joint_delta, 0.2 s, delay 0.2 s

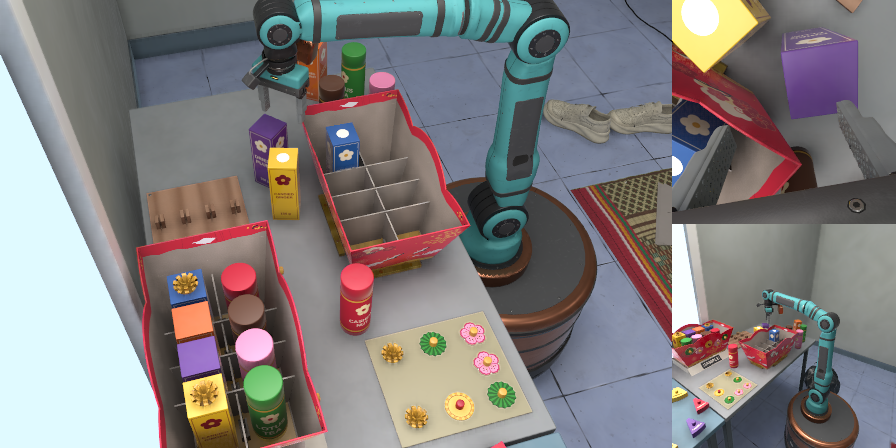R joints 25 -1 87 0 94 128, 587 -245 211, 0 0 -100, 46 -89 0, 78. Base. Camera 1160 734 1188, -38 -51 -77, -81 59 1

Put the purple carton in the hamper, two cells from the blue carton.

R512532483498484531500 B500500500
